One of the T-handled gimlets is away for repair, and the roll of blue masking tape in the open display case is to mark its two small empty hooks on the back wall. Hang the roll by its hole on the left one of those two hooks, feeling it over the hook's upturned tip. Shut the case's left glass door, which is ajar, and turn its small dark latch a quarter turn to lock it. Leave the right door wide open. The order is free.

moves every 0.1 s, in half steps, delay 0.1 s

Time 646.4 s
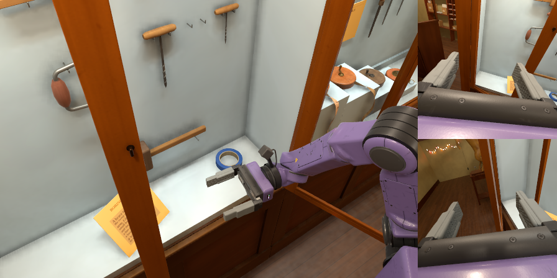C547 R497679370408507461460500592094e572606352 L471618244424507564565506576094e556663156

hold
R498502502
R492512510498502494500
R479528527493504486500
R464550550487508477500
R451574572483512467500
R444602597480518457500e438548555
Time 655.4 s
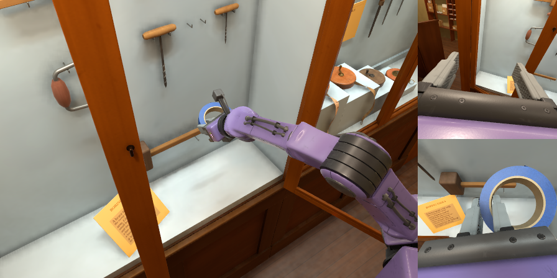C547 R488685444451560563571486569021e558614348 L471618244424507564565506576094e556663156

R490438534544484492500e580460591
R488442535544486494500e574472593
R486444537544486496500e556488580
R486446539544490500500
R486448541544492504500
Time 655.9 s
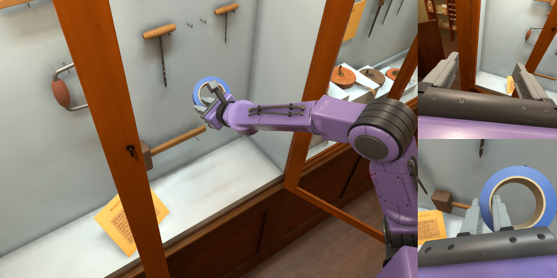C547 R486673451446543573563462568021e570609362 L471618245424507564565506576094e556663156

R486446541544494510500
R486442541539498518500
R490438538533500529500
R491436532526500537500
R493436524520500541500e501514532
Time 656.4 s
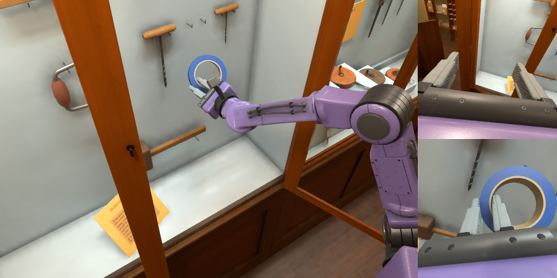C547 R483661460442513580565449556021e574611374 L471618245424507564565506576094e556663156

R495436518514500543500
R494436510510498544500
R498436506506496546500
R500438504504494546500
R502440504502494546500
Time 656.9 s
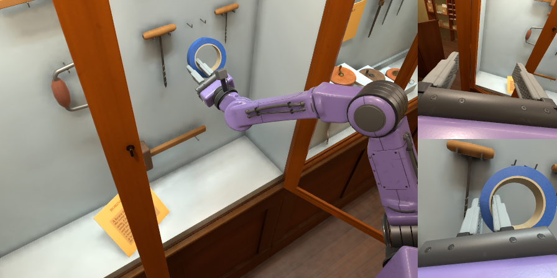C547 R481647464441486580579467552021e575614380 L471618245424507564565506576094e556663156

R500442502502494544500
R500450502502496538500e494508506
R500456500501496532500
R500468500501498522500
R500476500503498516500
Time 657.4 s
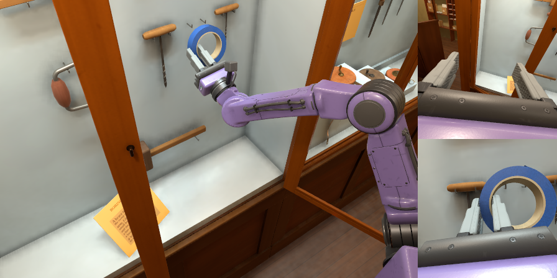C547 R482634465447466577583495555021e576616384 L471618245424507564565506576094e556663156

hold
hold
R500500500500500500500
hold
hold
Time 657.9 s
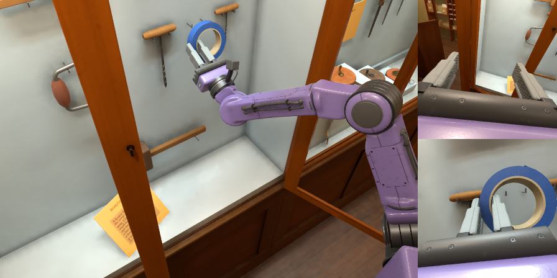C547 R482632465448462577583498556021e575616384 L471618245424507564565506576094e556663156

hold
R502498500
R498500504498500498500
R491502512496498496500
R481502521494496494500
R475504527490498492500
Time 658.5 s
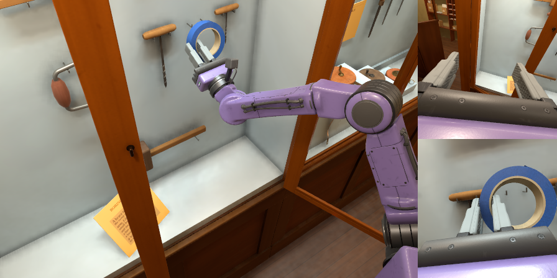C547 R481632466447464577583498556021e575617385 L471618244424507564565506576094e556663156

R473504529488498491500
R471504529486500491500
R473504525490500492500
R477506519494500494500
R483508513
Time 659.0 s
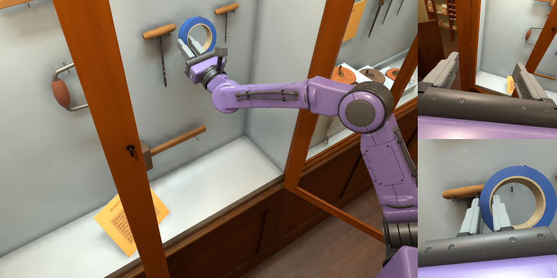C547 R475633473445475579582498557021e574620388 L471618245424507564565506576094e556663156

R486506511
R491506512
R497508514
R497508514
R497508514
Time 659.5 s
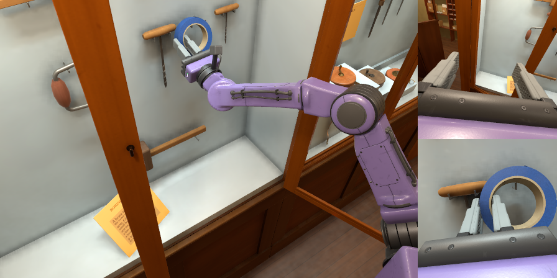C547 R472636476444475579582498557021e571624390 L471618245424507564565506576094e556663156

R493508514502500502500
R491508514506500504500
R489506515510500508500
R489504517517500511500
R491502516521500515500
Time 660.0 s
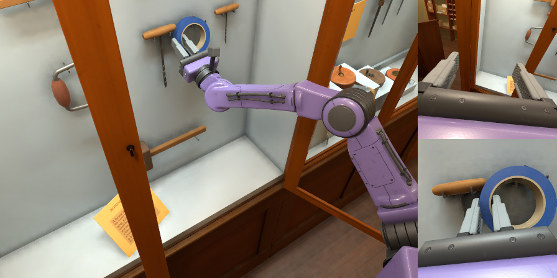C547 R470637479445470578582497557021e568627392 L471618244424507564565506576094e556663156

R493502514525500517500
R493500512525500517500
R492500510525500517500
R492500508519500513500
R496502506512500507500
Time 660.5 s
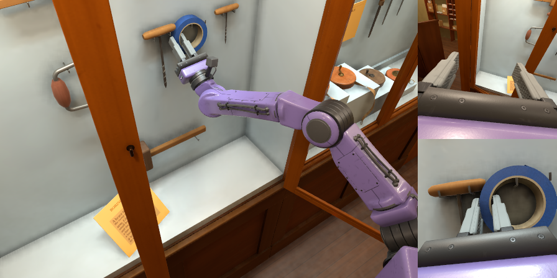C547 R468637482450450571583497556021e560638394 L471618244424507564565506576094e556663156

R498502502506500504500
R502506502
R504508504502500502500
R506510504504500502500
R506510504
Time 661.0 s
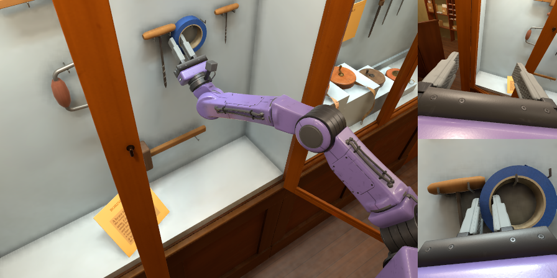C547 R468638482452445569583497556021e557642394 L471618244424507564565506576094e556663156

hold
hold
hold
hold
R502502502500500502517
hold
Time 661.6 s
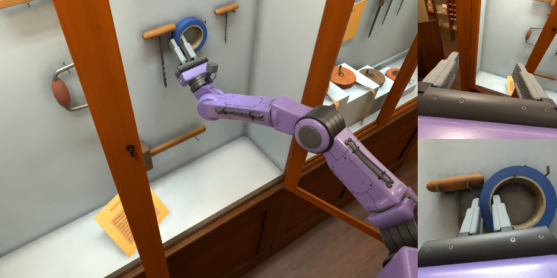C547 R469639483452445568583497556021e557643395 L471618244424507564565506576094e556663156

hold
hold
R506504492
R513512481
R522524465500502498500
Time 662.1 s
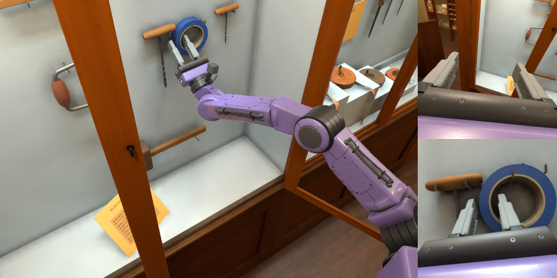C547 R469640482452444568583497556038e557643395 L471618245424507564565506576094e556663156

R532536449498504498500e507452474
R533540426502510492500
R530538405507520486500
R523530391515528479500
R519524383517532475500
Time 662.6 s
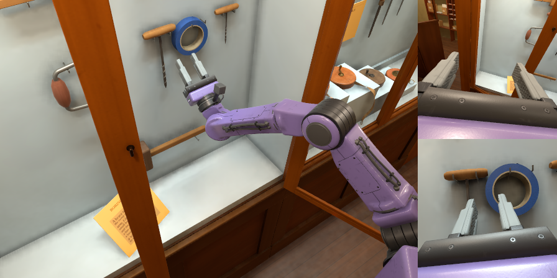C547 R476648468454446570586491550038e558633388 L471618245424507564565506576094e556663156

R517520383519534473500
R517518383519534473500e466474403
R517518383519534473500e463484398
R515518381519534473500
R515518377517532475500
